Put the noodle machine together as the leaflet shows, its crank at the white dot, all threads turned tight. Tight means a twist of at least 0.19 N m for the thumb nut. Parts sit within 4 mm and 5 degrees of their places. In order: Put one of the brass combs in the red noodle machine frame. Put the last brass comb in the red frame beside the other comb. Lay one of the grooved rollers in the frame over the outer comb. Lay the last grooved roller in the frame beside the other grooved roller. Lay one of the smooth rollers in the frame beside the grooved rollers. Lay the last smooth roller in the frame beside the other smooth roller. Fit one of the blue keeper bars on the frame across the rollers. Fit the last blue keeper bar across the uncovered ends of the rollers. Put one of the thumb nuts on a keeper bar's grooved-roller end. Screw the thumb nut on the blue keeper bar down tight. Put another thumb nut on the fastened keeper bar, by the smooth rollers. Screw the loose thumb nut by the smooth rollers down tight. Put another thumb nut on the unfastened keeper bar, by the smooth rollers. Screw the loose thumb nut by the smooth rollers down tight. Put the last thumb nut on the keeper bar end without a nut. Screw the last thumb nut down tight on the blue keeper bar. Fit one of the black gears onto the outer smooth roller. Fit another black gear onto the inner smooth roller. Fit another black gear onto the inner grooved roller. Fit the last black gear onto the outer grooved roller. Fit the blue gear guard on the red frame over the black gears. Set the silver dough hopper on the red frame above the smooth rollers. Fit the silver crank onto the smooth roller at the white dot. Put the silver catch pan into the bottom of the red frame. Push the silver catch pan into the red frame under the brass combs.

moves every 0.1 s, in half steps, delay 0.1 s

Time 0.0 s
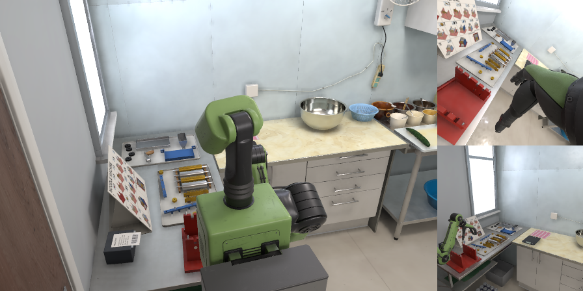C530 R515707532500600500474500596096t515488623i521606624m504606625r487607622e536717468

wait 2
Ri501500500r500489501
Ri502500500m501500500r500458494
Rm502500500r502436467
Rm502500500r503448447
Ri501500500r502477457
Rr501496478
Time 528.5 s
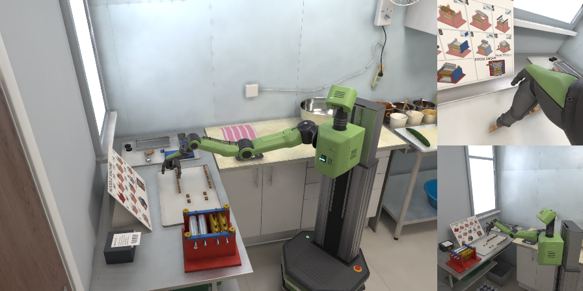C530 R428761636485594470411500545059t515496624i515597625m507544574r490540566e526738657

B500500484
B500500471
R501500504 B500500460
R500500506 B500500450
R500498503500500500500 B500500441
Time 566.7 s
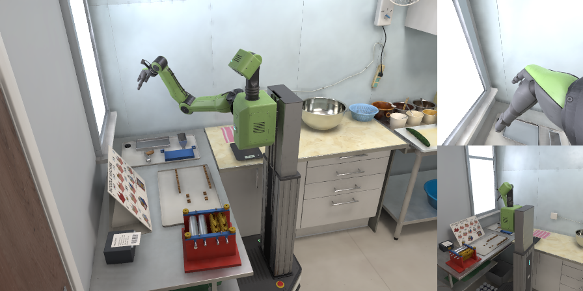C530 R378673735440580494479492597070t515489623i516604624m507544574r490540566e449701720

R501546499e500546500
R501544499e500544500
R500544500e500544500
R500546500e500544500
R500546500e501546501
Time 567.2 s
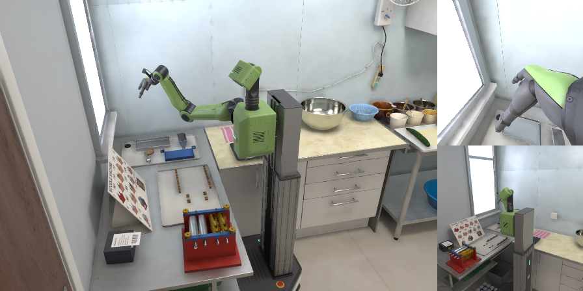C530 R378686735440580494479492597070t515489623i516604624m507544574r490540566e449714720

R503546500e501546501
R503546500e500544500
R500544500e500544500
R500546500e500546500
R500546500e500546500
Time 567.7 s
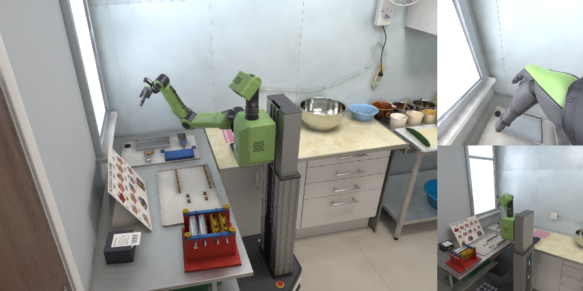C530 R378698735440580494479492597070t515489623i516604624m507544574r490540566e449726720

R500546500e500546500
R501544501e500544500
R503546500e501546501
R501546499e500546500
R500546500e500544500
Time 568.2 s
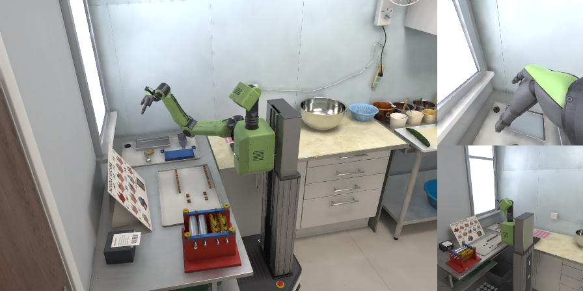C530 R378711735440580494479492597070t515489623i516604624m507544574r490540566e449739720

R500544500e500544500
R500540500e499540499
R500532500e496536498
R501524499e499526499
R501516499e500518500
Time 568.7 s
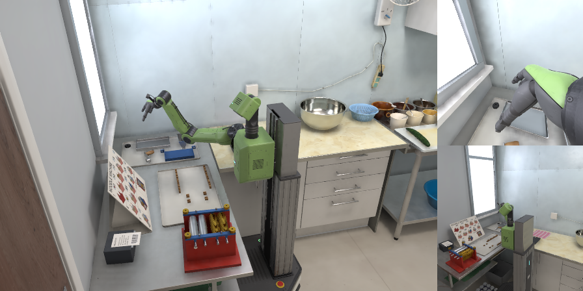C530 R378720735440579493479492597070t515489623i516604624m507544574r490540566e448749720

hold
hold
hold
R500502500
hold
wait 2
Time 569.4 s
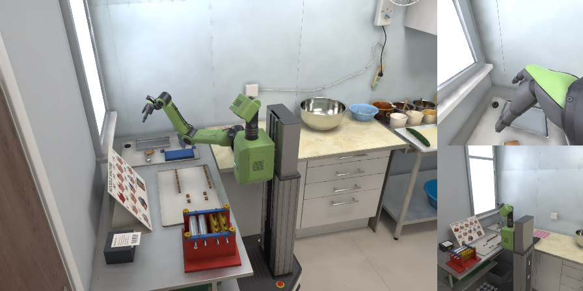C530 R378721735440580493479492597070t515489623i516604624m507544574r490540566e448750720

R486512505499500499500
R469528510499498496500
R450546517497498494500
R438560522496498496500
R430570524496498496500
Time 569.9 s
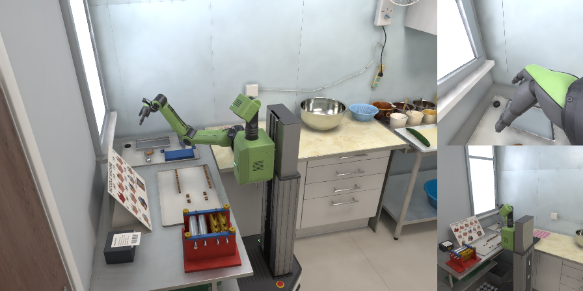C530 R368730739443582491477495597070t515489623i516604624m507544574r490540566e448751719

R427578524494498497500
R428582523494498500500
R431584523496498501500
R437588520497496503500
R444590519497498506500
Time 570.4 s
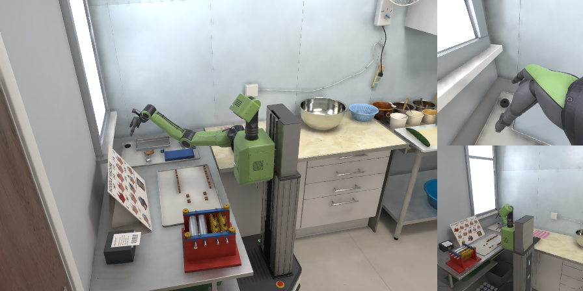C530 R350753745445582486474500597070t515489623i516604624m507544574r490540566e446752714

R454590515498498507500
R467586512
R481570506498500504500
R491550503
R499526501
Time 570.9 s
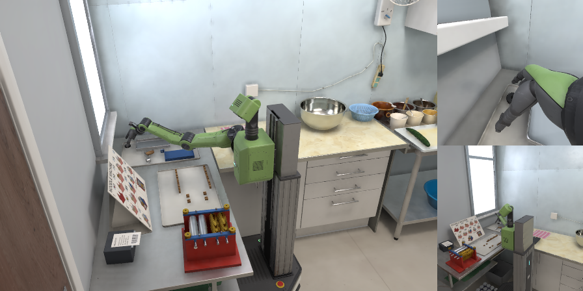C530 R342773747442580484473500596070t515489623i516604624m507544574r490540566e446755712

hold
hold
hold
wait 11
R500508500
R500516500
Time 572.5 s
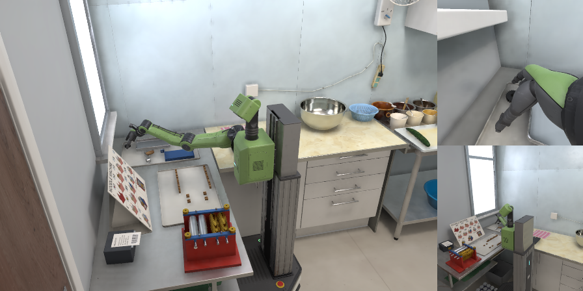C530 R342775748442580484474500596070t515489623i516604624m507544574r490540566e446756713

R501522499
R501524499
R501524499
R501520499
R500512500500500500500
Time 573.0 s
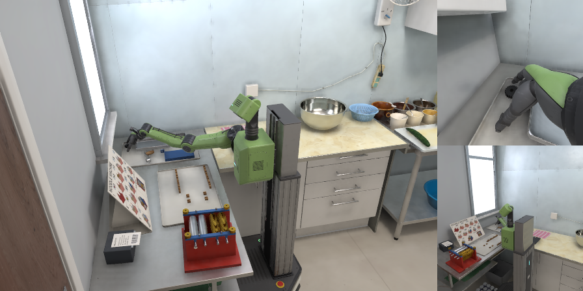C530 R342780748442580484474500596070t515489623i516604624m507544574r490540566e447759712

hold
Rr500500501
R501504501500500500500t500506501i499492501
Rt500507501i499491501
Rt500507501i500492501
R500502500i500500501
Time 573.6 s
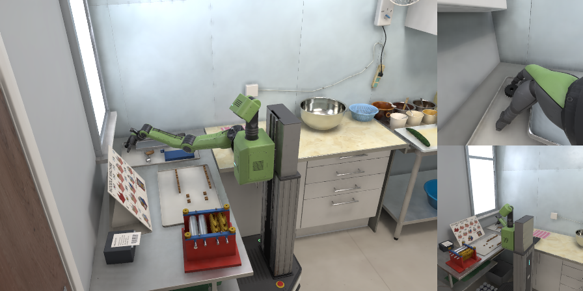C530 R342781748442580484473500596062t515494624i515597625m507544574r490540566e447759712

Ri500502500
hold
Rt500500499i500502500
Rt500503500
Rt500504500
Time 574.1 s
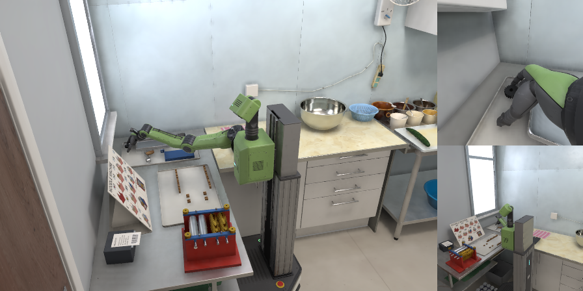C530 R342781748442580484473500596059t515497625i515599625m507544574r490540566e447759712

Rt500504500
Rt500503500i500501500
Rt500503500
Rt500504500
Ri500501500
Rt500503500
Rt499503500
Rt499503500
Rt500503500
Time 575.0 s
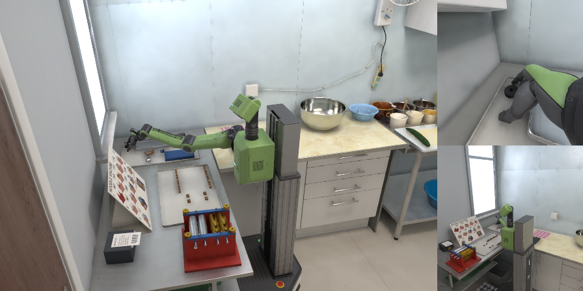C530 R342781748442580484473500596050t515508625i515602625m507544574r490540566e447759712

Rt500503500
hold
Rt500503500
hold
hold
Rt500503500
hold
hold
Rt499502500
hold
hold
Rt500502500
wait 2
Ri500494502r500500499
Rt500508499i500487503m500500497r500500497
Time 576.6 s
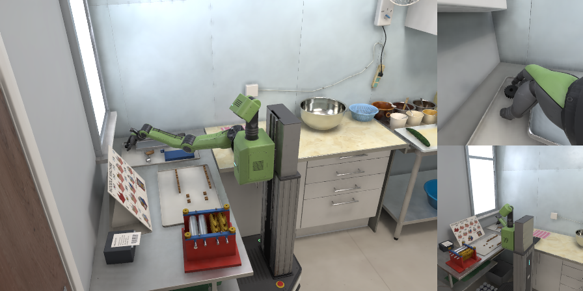C530 R342781748442580484473500596043t515514625i515601625m507544574r490540566e447759712

Rt501516497i501480503
Rt501517497i501482502m500500497r500500497
Rt501513497i501485499m500500497r500500497
Rt500509498i500489498m500500497r500500497
Rt500506499i500491498m500500497r500500497
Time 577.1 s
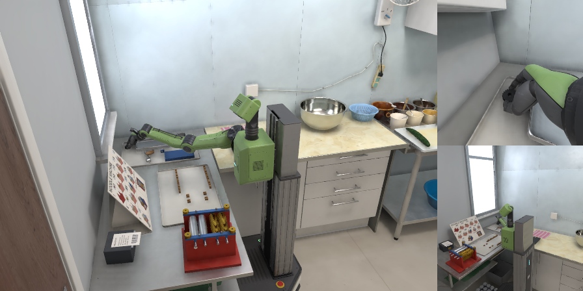C530 R342781748442580484474500596014t516532622i516579627m507544569r490540561e447759712

Rt501519497i502478494m500500497r500501497
Rt501521495m500500497
Rt501521495m500500497r500501497
Rt501522493i501480495m500500497
Rt501521493r500501498
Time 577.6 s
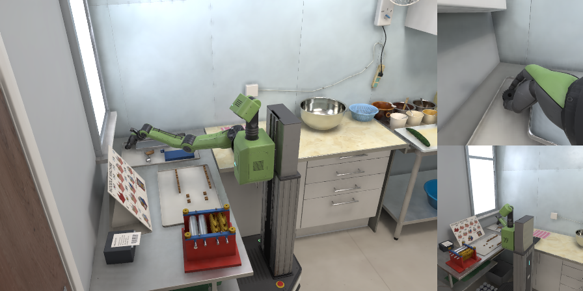C530 R342781748442580484474500596012t516534624i516578626m507544565r490541557e447759712

Rm500501498
hold
hold
R500486500
R500468500
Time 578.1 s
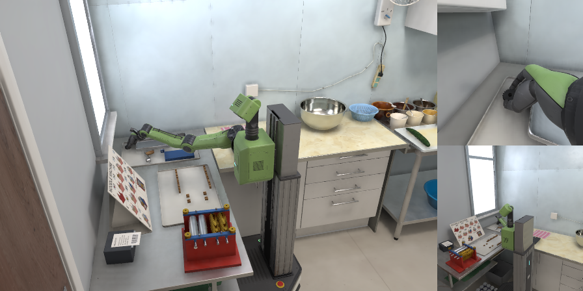C530 R342780748442580484474500596013t515534624i515578625m507545563r490542556e447758712

R501450504501500501500t502518494i502482497r500501499
R502444511506498503500t501508498i500493499
R503438538518494511500t502506498i500495500
R505434567531490518500t502508498
R508434588545488521500t502510497i501492499
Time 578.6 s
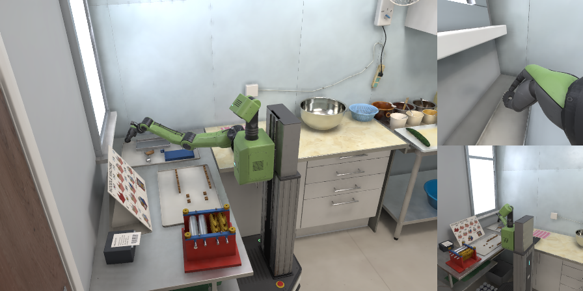C530 R342765756437577492470486594008t515537624i515574625m507545563r490543556e448755717

R512434592556484525500t501511496i501489498
R518436584564480525500t501513495i501487497
R524436570569478521500t502515494i502485497
R528438553572478518500t502517493i502484496
R528440536573476517500t503518493
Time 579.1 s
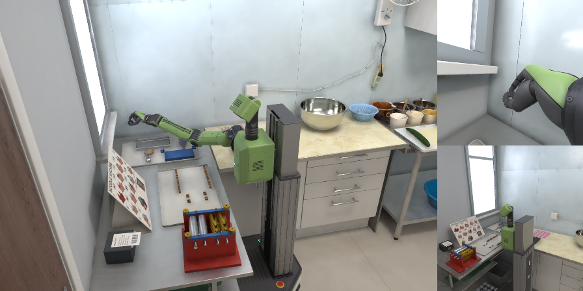C530 R347747778422559520463431562008t515536624i515573625m507545563r490543556e461758732

R531444518573474514500t503520493i502483496
R531446504572476512500
R533446491572474512500
R533448480572474512500
R538450470572474512500
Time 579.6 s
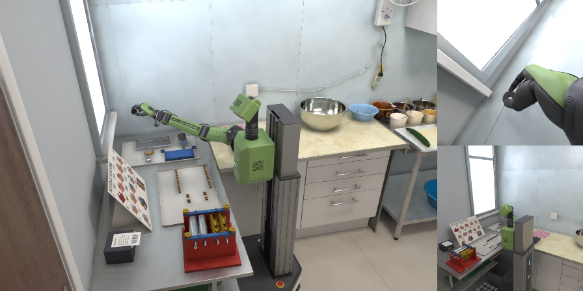C530 R355731779410531532466406494008t515536624i516572625m507545563r490543556e474756743

R541452462570474511500
R545454455572472512500
R550458451572472512500
R553460448570472514500
R556460445569470515500
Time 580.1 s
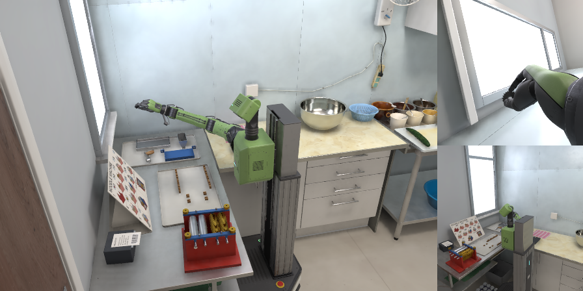C530 R367718766402502519485430430008t515536624i516572625m507545563r490543556e484746752

R559462443569468515500
R563462441569468515500
R566462441567466516500
R568464441567464516500
R570464440566462518500t504520492i501484497
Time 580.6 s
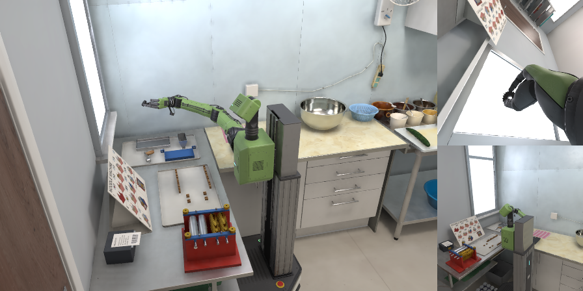C530 R383708749403485483519487403008t515536624i516573625m507545563r490543556e491728757

R571462439565460516500
R574462436562456516500
R576462435560454515500
R579460435558450515500
R579460435556448513500
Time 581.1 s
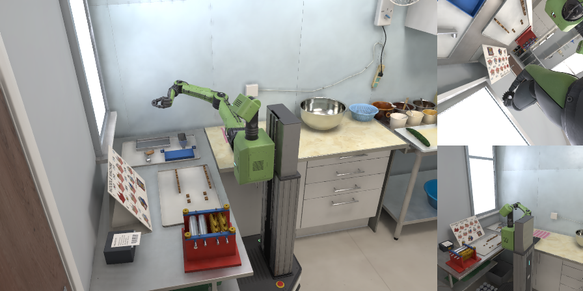C530 R403699731421494439553544427008t516536624i515573625m507545563r490543556e494704754

R579462435551446510500
R574464436546446506500
R561470448537454504500
R547476462525466501500
R526488481514480500500t503518493i501486497
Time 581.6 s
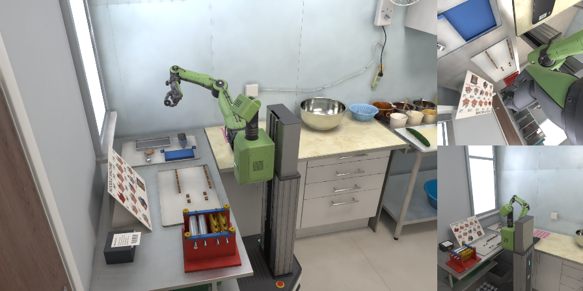C530 R422691715454519413572566477008t516536624i515573625m507545563r490543556e493683743

R510496493t503516494i501488498
Rt503518493i502486497
Rt503520492i502484497
Ri502483496
B498500497
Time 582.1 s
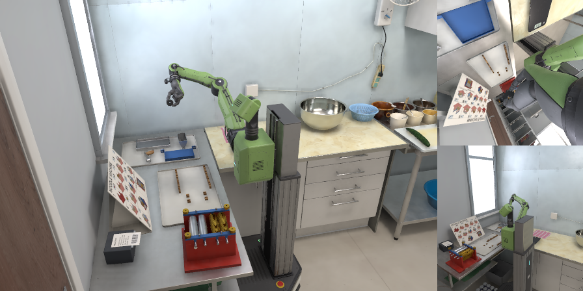C530 R423691714458521412572566481008t516537624i515573625m507545563r490543556e493681742

R500500500 B494500491
B490500484
B485500477
R504498502 B481500471
B477501465
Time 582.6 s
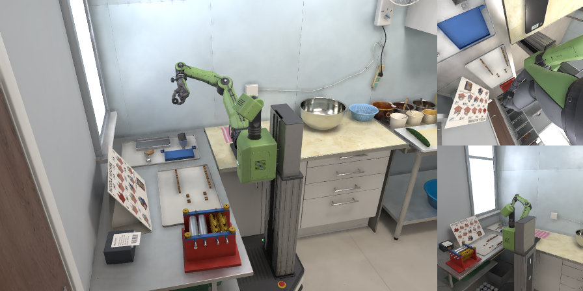C530 R434691723452521415571566476008t516536624i515573625m507545563r490543556e506681747

Rt502515494i501489498 B474501459
Rt501510496i500495499 B470501454
R503498500 B466502449
R503498500t501509497i500493499 B463502443
B460502440
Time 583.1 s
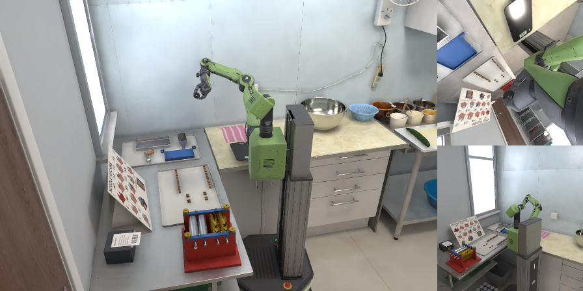C530 R468691745437521425565566464008t516538624i515575625m507545563r490543556e543681755

B457503435
B454503430
R504498499 B451503428
B450504425
B448504420
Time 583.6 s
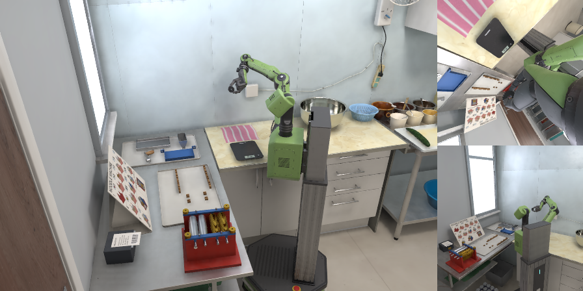C530 R524691765420521444553566448008t516537624i515575625m507545563r490543556e598681754

B447504420
B445504419
B444505416
B444505415
B445505416
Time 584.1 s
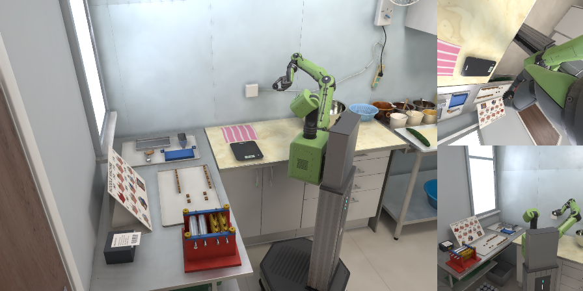C530 R595691767406521472534566434008t516537624i515575625m507545563r490543556e661681734

B444505417
Rt499508497 B444505418
B446505419
B447505420
B448504424
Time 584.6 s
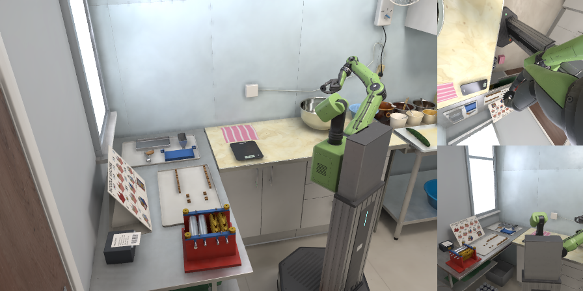C530 R662691748402521503512566426008t515537624i515575625m507545563r490543556e715681696

B450504427
Rt501509497 B452504427
B455504431
B457504436
B460503442
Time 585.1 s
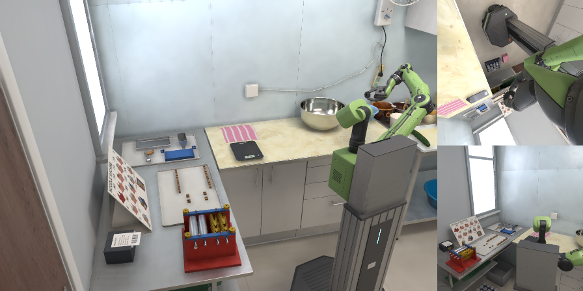C530 R713691715407521530491566426008t515537624i515575625m507545563r490543556e750681651

B463503448
R496500501 B467502452
B470502457
B474502464
B478502470
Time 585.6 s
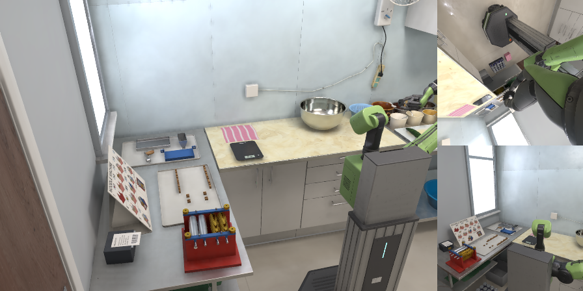C530 R742690685414521547477567429008t515537624i515575625m507545563r490543556e766681614

B482501477
R497502503 B486501482
R496502504 B490501487
B494501492
hold
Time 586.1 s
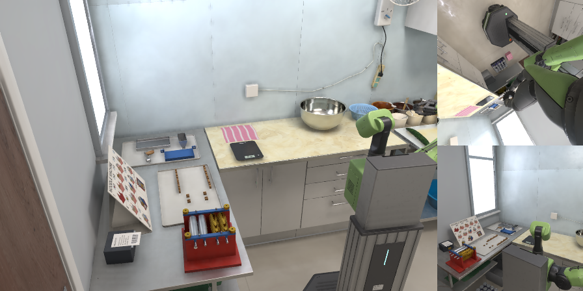C530 R750691673417521552473567431008t515537624i515575625m507545563r490543556e770681601

B500501501
B501501506
R499500499 B500501511
B500501517
Rt502509497 B500501523
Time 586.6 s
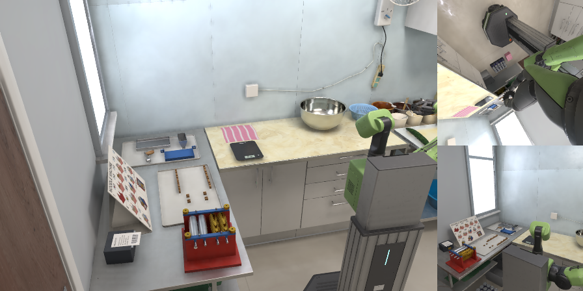C530 R746691676416521549475566429008t515537624i515575625m507545563r490543556e768681604

B500501528
B500501533
R497500500t502510497i501490499 B500501538
Rt502512496i502488498 B500501543
Rt502514495i502486498 B500501547
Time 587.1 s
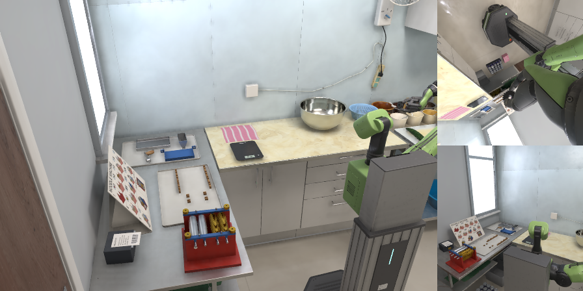C530 R730691686410521538485566427008t516537624i515575625m507545563r490543556e761681618

Rt502516494i502484497 B499501552
Rt502518493i501482497 B499501555
Rt502520492i501481496 B499501560
B500501563
R497500500t502517494i502486497 B500501567
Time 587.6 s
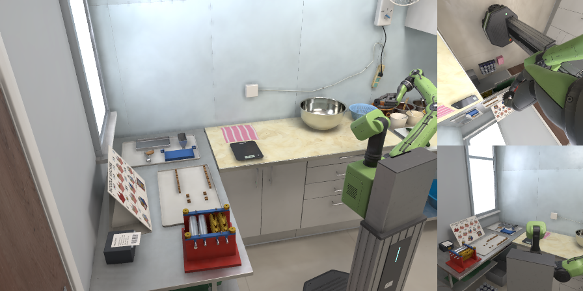C530 R701691698404521518501566425008t515537624i515574625m507545563r490543556e747681638

Rt502511497i501492499 B499501569
Rt502509497i501493499 B499501572
Rt502510497 B499501576
Rt502512495i501490498 B499501579
Rt501514495i501488498 B499501581
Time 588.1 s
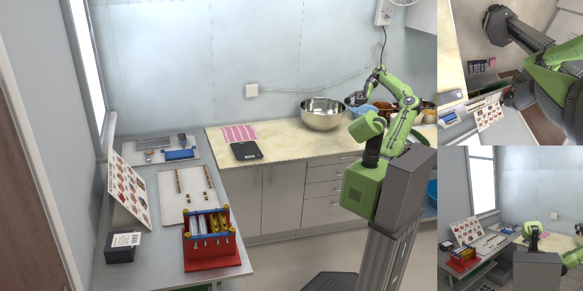C530 R661691703403521490521566428008t516537624i515575625m507545563r490543556e722681658

R499500499t502516494i502485497 B499501582
Rt502517493i502483496 B499501583
Rt502519492i502481496 B499501585
Rt503520492 B499501586
B499501586
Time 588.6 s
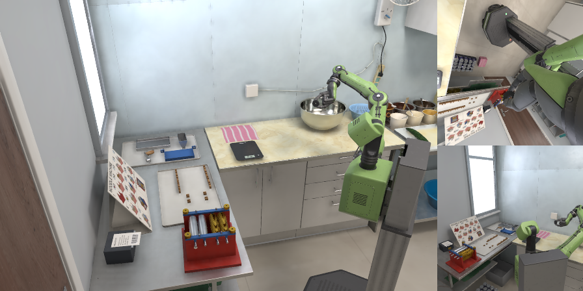C530 R616691696411521460543566439007t515537624i515574625m507545563r490543556e688681672

Ri502482496 B499502587
B499502587
B499502586
B498502586
B498502585
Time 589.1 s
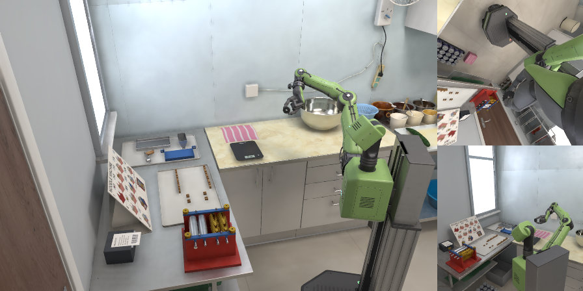C530 R574691674428521434560566456007t515537624i516574625m507545563r490543556e650681675

B498502585
B498502583
B498502581
B498502579
B498503577
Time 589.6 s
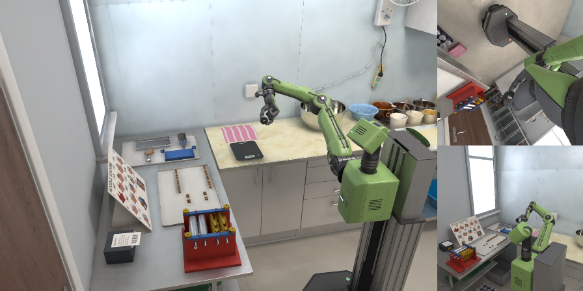C530 R544691642452521415571566476007t515537624i516574625m507545563r490543556e615681666

B498503574
B499503571
B499503568
B499503564
B499503560
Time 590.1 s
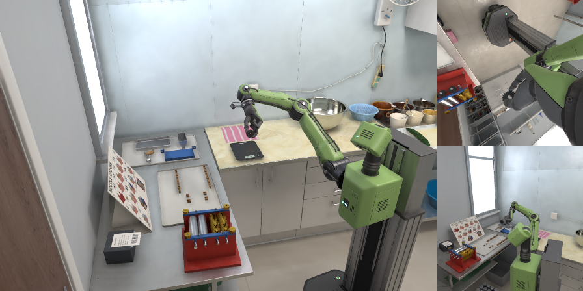C530 R526691608476521405575566496007t515537624i516574625m507545563r490543556e589681650

B499503557
R501498501 B499503553
B499503549
B500503544
B500503540
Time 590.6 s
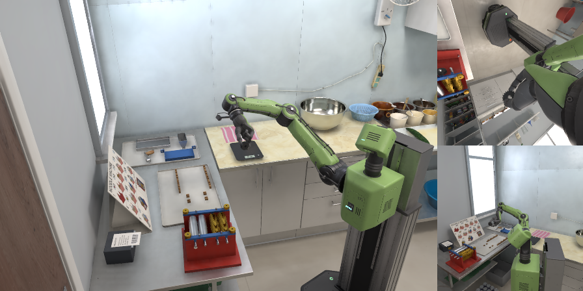C530 R520691582495521402574566510007t515537624i516574625m507545563r490543556e573681635

B500503535
R501500501 B500503530
B500503525
B500503520
B500503515
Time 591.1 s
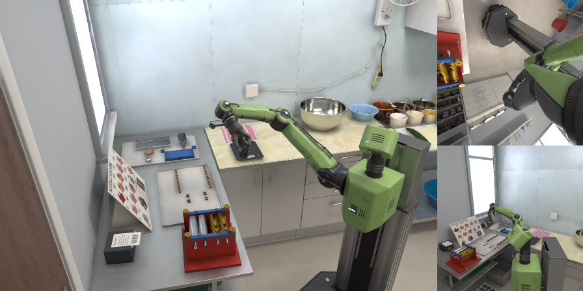C530 R518691566505521402573566518007t515537624i516574625m507545563r490543556e566681625

R501500501 B500503510
Rt504521491 B501503505
hold
R500500500
hold
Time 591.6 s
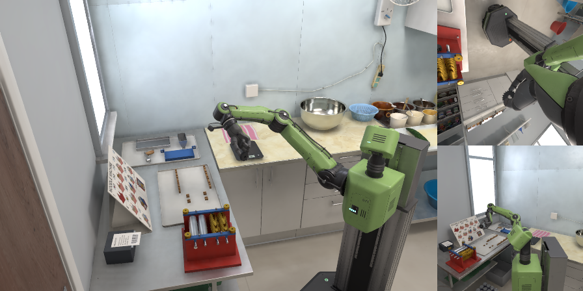C530 R518691564507521402572566520007t516537624i516574625m507545563r490543556e564681623

hold
hold
hold
R500498500 B500500500
R500486500e500486500
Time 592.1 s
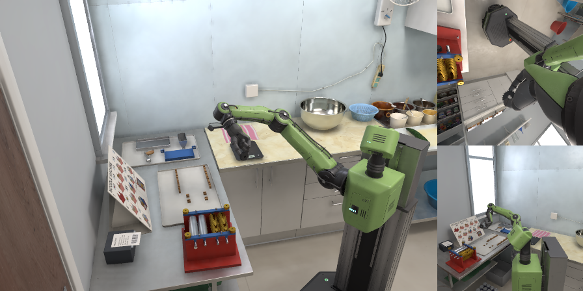C530 R518691564507521402572566519007t516537624i516574625m507545563r490543556e565681623

R503470500e500470500
R501460499e500460500
R500464497e499462499
R499476499e499474499
hold
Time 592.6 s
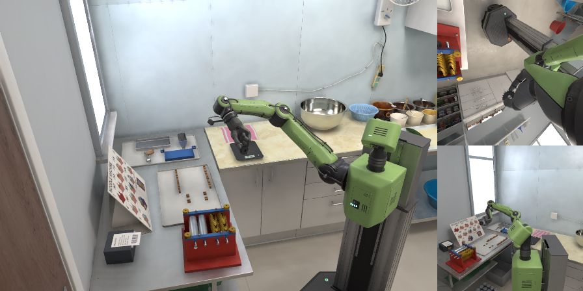C530 R518682564507521403572567520007t516537624i516574625m507545563r490543556e564673623

hold
hold
hold
R492520500500500494500
R480544499500502489500
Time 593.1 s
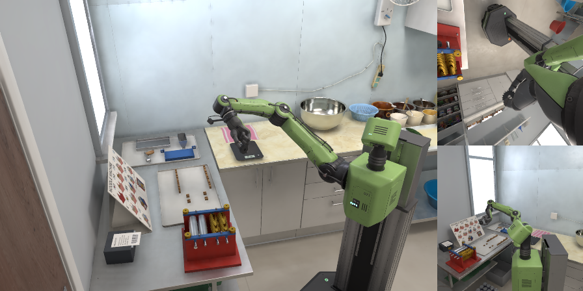C530 R517684564507521402573566519007t516537624i516574625m507545563r490543556e564674623

R465570500502506482500
R458590501502510479500
R455602504504512477500t503515494i500489498
R456606506505516479500t503517493i500487497
R459606508506518480500t503519492i501484497
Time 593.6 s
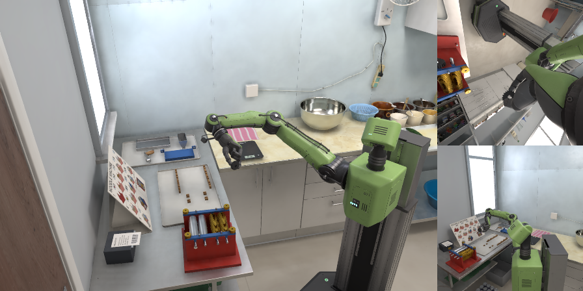C530 R506708565502522403586550513008t517537624i515574625m507545563r490543556e555686622

R460608513509518483500t503520491i502482496
R461608514510520485500
R464608514513522488500
R467608514513522491500t502520492
R470606512516524493500
